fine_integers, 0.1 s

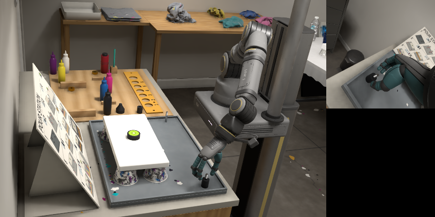R 337 477 57, 2 2 -100, 96 27 3, 35, tips 13 16 104, 18 63 105, 4 63 105. Base. Camera 769 1343 741, -27 -85 -45, -96 26 10
33684,47740,5722,18952,25001,524,3470,1261,1587,10445,1785,6313,10534,359,6322,10540,0,0,0

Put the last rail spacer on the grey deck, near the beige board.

36708,43631,9366,17282,26198,384,3491,1278,1529,10446,1782,6346,10526,362,6329,10536,23,-15,0
